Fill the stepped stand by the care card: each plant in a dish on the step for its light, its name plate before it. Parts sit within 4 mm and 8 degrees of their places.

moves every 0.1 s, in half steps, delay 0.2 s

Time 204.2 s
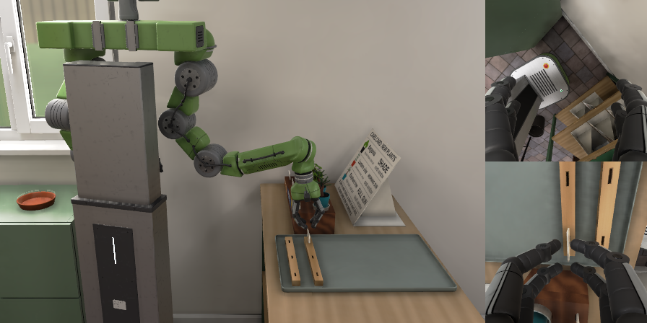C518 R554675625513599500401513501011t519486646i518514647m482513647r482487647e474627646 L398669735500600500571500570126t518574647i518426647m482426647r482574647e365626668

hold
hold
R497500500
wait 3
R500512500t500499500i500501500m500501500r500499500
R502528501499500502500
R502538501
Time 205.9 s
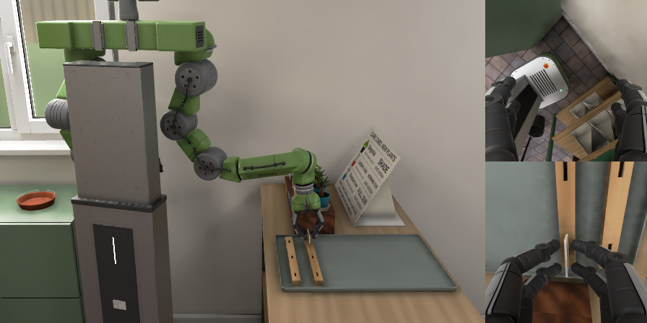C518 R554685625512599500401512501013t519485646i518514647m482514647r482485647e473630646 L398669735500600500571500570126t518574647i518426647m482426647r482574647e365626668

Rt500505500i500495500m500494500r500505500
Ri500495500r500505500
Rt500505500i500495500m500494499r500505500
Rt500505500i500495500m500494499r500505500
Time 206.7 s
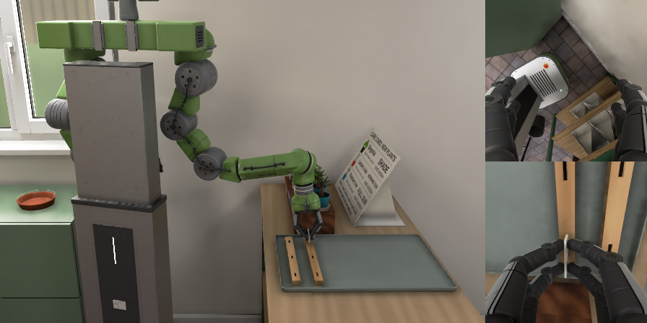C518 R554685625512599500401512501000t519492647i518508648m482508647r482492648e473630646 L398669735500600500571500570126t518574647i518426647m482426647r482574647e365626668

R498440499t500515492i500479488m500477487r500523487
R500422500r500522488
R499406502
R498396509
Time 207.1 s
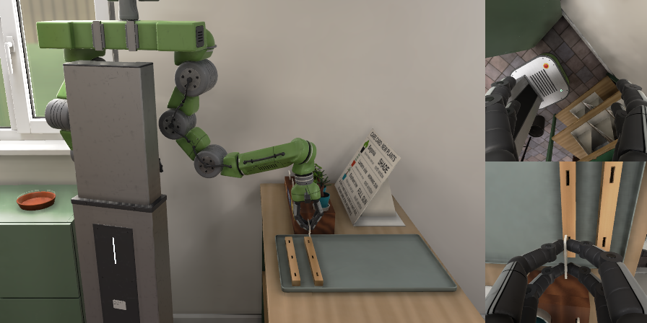C518 R554673625512599500401512501000t519493646i518506646m482506646r482493646e474627645 L398669735500600500571500570126t518574647i518426647m482426647r482574647e365626668

R495396519
R495406539
R493418561
R488434583
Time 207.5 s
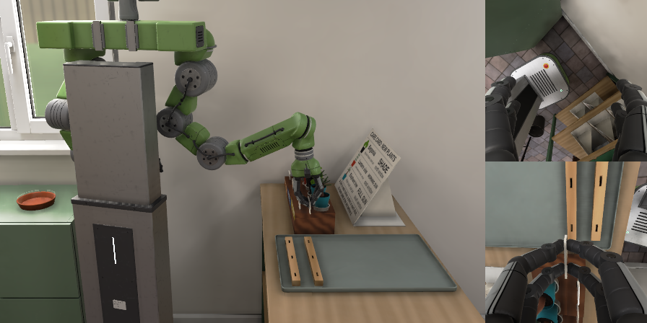C518 R554652629513599500401513501000t519493646i518506646m482506646r482493646e476619645 L398669735500600500571500570126t518574647i518426647m482426647r482574647e365626668

R486446599
R486460608
R486470611
R487482614
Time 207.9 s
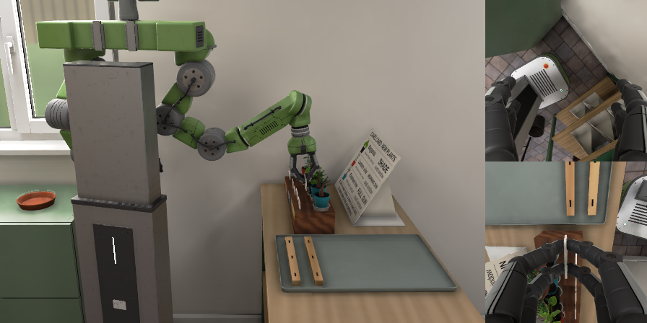C518 R552641645513599499401513501000t519493646i518506646m482506646r482493646e475613648 L398669735500600500571500570126t518574647i518426647m482426647r482574647e365626668

R487488617
R488494615
R488500615
R490506617
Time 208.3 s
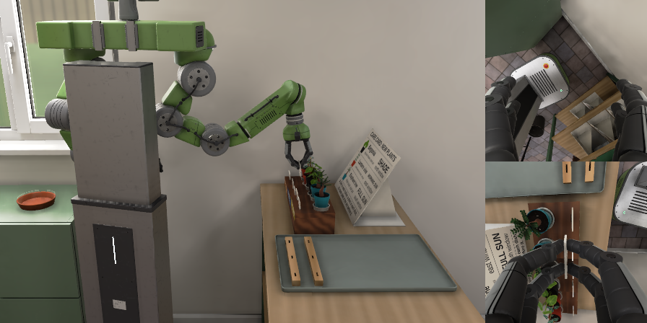C518 R550638669512599499401512501000t519493646i518506646m482506646r482493646e476611651 L398669735500600500571500570126t518574647i518426647m482426647r482574647e365626668

R490510617e524504534
R491514615e523498539
R492520613e523496541
R495528613e521498547
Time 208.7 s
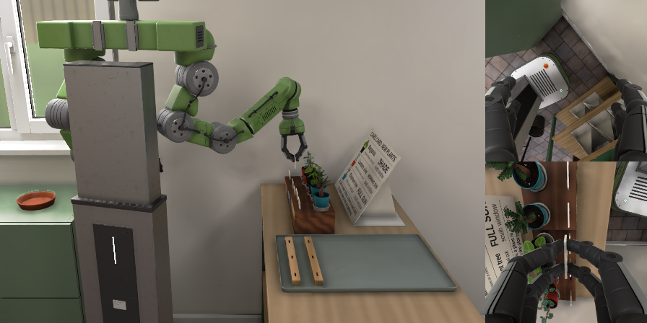C518 R548640696512599499401512501000t519493646i518506646m482506646r482493646e481610660 L398669735500600500571500570126t518574647i518426647m482426647r482574647e365626668

R496532612e524504550
R499540608e526514554 Le500500500
R501546605502500497500
R507556597
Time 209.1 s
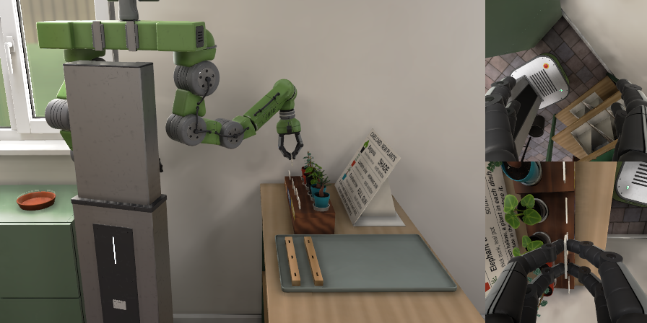C518 R547645716511599498401511501000t519493646i518506646m482506646r482493646e486610668 L398669735500600500571500570126t518574647i518426647m482426647r482574647e365626668

R509564589
R511570570
R510570551
R508564529
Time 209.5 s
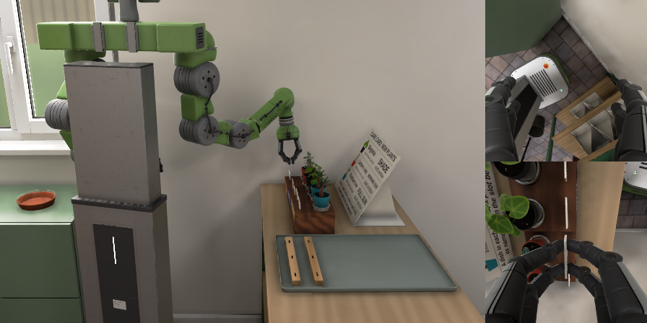C518 R549660737512599498401512501000t519493646i518506646m482506646r482493646e492614682 L398669735500600500571500570126t518574647i518426647m482426647r482574647e365626668

R506552515
R503538505
R502522501
R500510497
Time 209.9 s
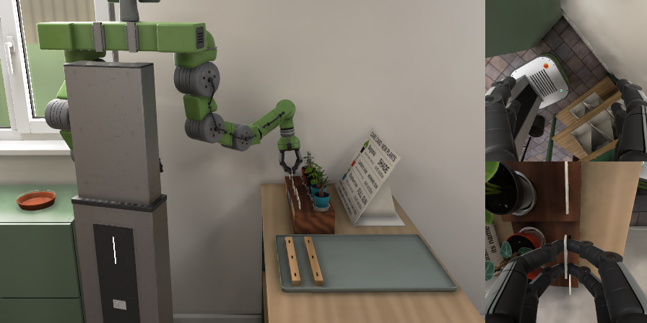C518 R551671742512599499401512501000t519493646i518506646m482506646r482493646e494618684 L398669735500600500571500570126t518574647i518426647m482426647r482574647e365626668

hold
hold
hold
R495510496502500501500
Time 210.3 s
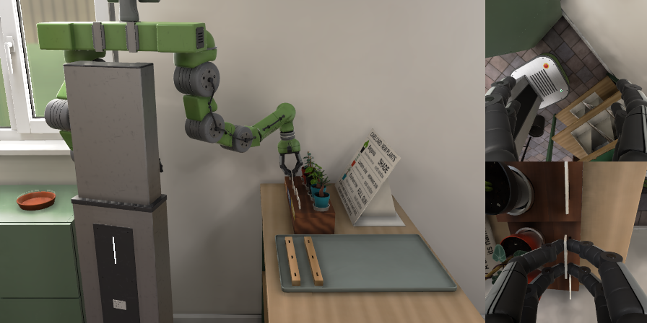C518 R551672742513599499401513501000t519493646i518506646m482506646r482493646e493619684 L398669735500600500571500570126t518574647i518426647m482426647r482574647e365626668

R491522495
R494530495
R498528499
R501524498
R501518498
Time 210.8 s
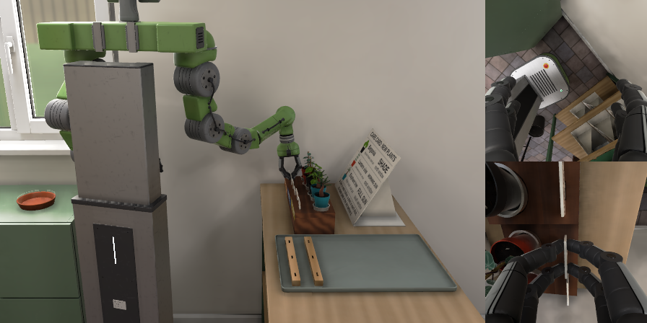C518 R550677741512599500401512501000t519493646i518506646m482506646r482493646e493621683 L398669735500600500571500570126t518574647i518426647m482426647r482574647e365626668

R501508498
hold
R500498497501500498500
hold
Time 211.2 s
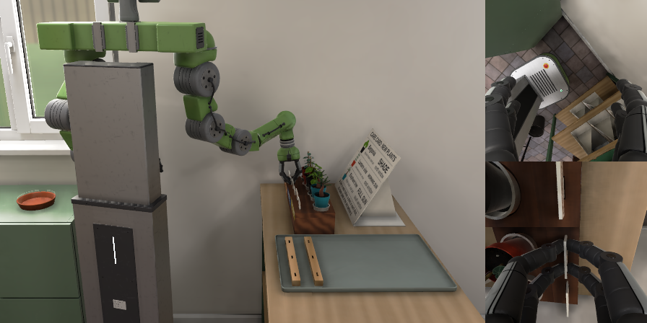C518 R551681741512599500401512501000t519493646i518506646m482506646r482493646e493621683 L398669735500600500571500570126t518574647i518426647m482426647r482574647e365626668

hold
hold
hold
R498500499t500507497i500490496m500488495r500511495
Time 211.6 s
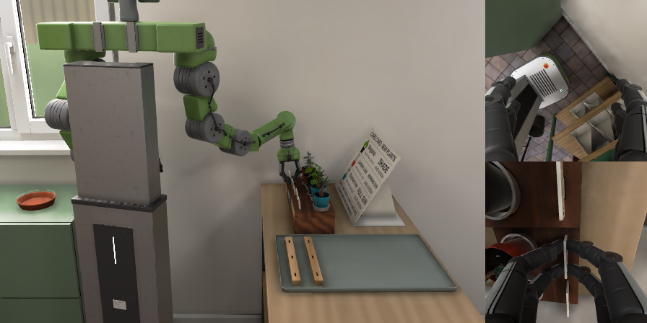C518 R551681741512599500401512501000t519493646i518506646m482506646r482493646e493621683 L398669735500600500571500570126t518574647i518426647m482426647r482574647e365626668

R496500499t500501500i500499500m500499500r500501500
Rt500499500i500501500m500501500r500499500
Rt500498500i500501500m500502500r500499500
Rt500498499i500502499m500502499r500498499
R498498499t500498499i500503499m500502499r500498499
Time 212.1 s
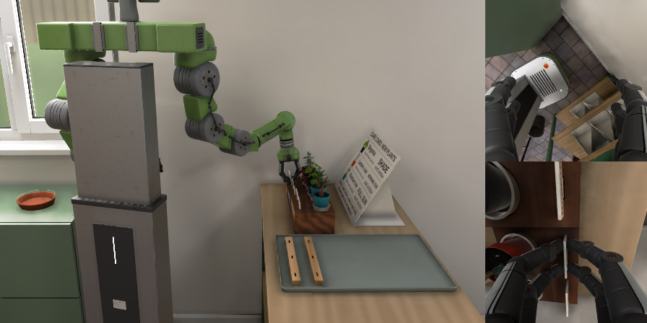C518 R550681741512599500401512501001t519491647i518508647m482508647r482491647e493621683 L398669735500600500571500570126t518574647i518426647m482426647r482574647e365626668

R497484498t500497500i500503500m500503500r500497500
R491464498t500498500i500503500r500497500
R474446495m500503500
R457438489i500502500
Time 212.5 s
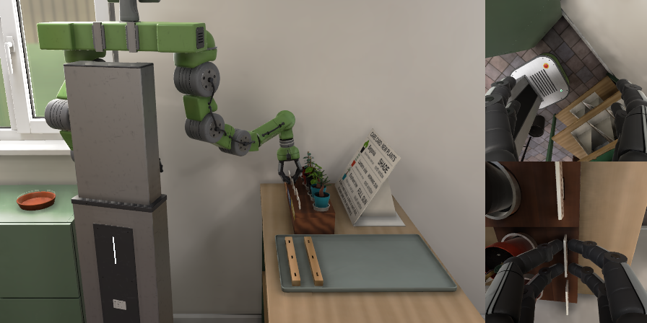C518 R550679741512599500401512501006t519488646i518511646m482510646r482489646e492621683 L398669735500600500571500570126t518574647i518426647m482426647r482574647e365626668

R445444477t500499500m500502500
R440456466t500499501i500501501
R447474461i500501501
R457488464
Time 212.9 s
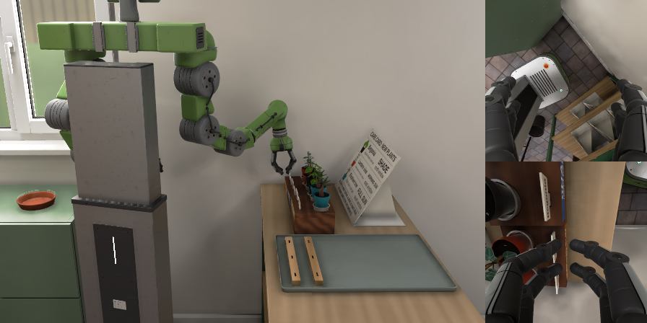C518 R540667737513599501401513501010t519487646i518513646m482513646r482487646e486621677 L398669735500600500571500570126t518574647i518426647m482426647r482574647e365626668

R470498474
R482500484
R493500492
R497500498
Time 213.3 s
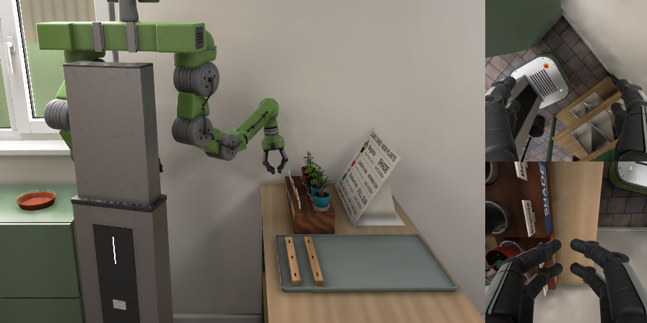C518 R533665732513599501401513501011t519487647i518513647m482513646r482487646e481622672 L398669735500600500571500570126t518574647i518426647m482426647r482574647e365626668

hold
hold
hold
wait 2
R498500496
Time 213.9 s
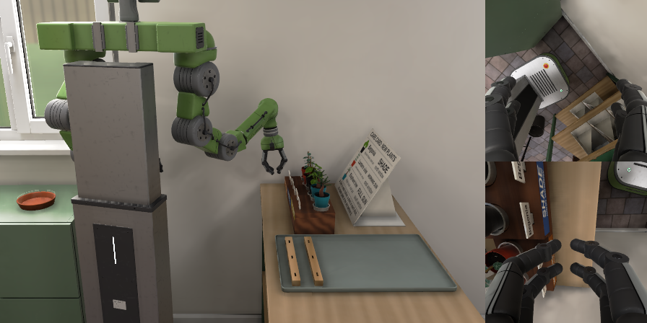C518 R533666732512599500401512501011t519487647i518513647m482513646r482487646e481622672 L398669735500600500571500570126t518574647i518426647m482426647r482574647e365626668

hold
R500498497
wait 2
R489490494t500494500i500505500m500506501r500494501
R480482490t500489500i500511500m500511501r500489501
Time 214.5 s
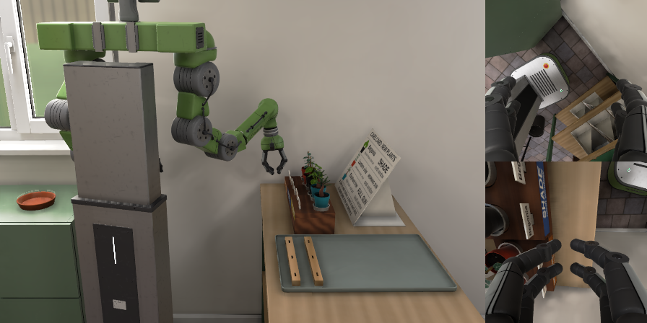C518 R533666731512599500401512501011t519487647i518513647m482513646r482487646e481622672 L398669735500600500571500570126t518574647i518426647m482426647r482574647e365626668

R474478485t500484500i500516500m500516500r500484500
R474480485t500483500i500518500m500518500r500482500
R479482488t500482500i500519500m500519500r500481500
R485486493t500486500i500515500m500515500r500485500
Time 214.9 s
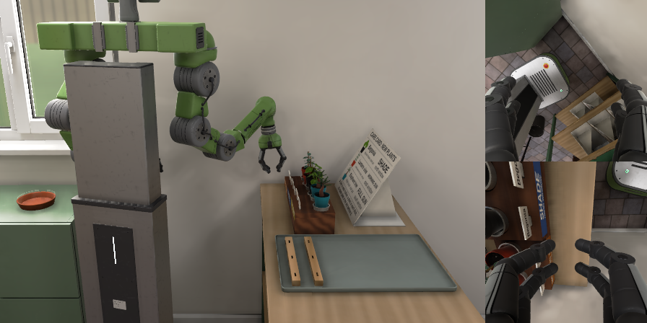C518 R530662729513599500401513501036t519473647i518525647m482525647r482475647e478622669 L398669735500600500571500570126t518574647i518426647m482426647r482574647e365626668

hold
R497496498
hold
hold
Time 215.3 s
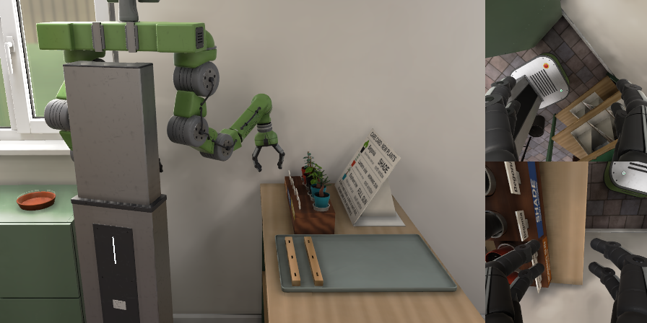C518 R527660728513599500401513501069t519457647i518542647m482541647r482459647e477621668 L398669735500600500571500570126t518574647i518426647m482426647r482574647e365626668

R500500497
hold
hold
hold
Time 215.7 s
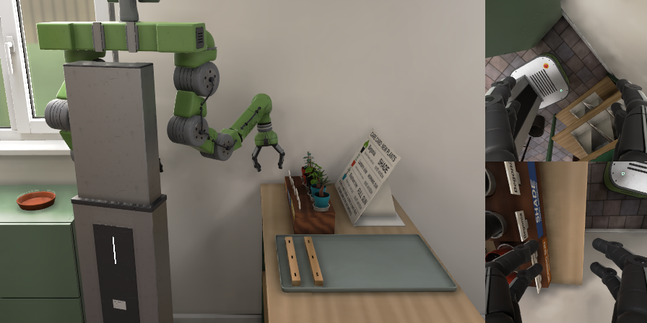C518 R527660728512599500401512501070t519457647i518543647m482542647r482458647e477621668 L398669735500600500571500570126t518574647i518426647m482426647r482574647e365626668

hold
hold
hold
hold
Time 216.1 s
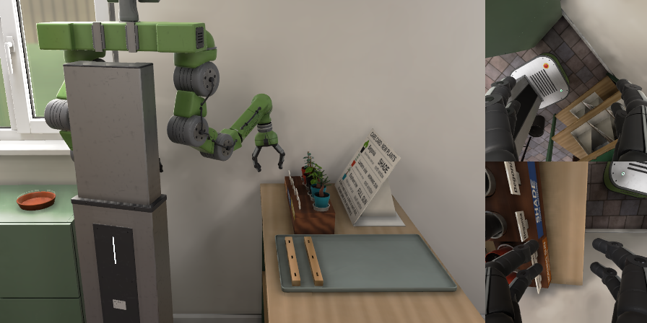C518 R527660728512599500401512501070t519457647i518543647m482542647r482458647e477621668 L398669735500600500571500570126t518574647i518426647m482426647r482574647e365626668

done
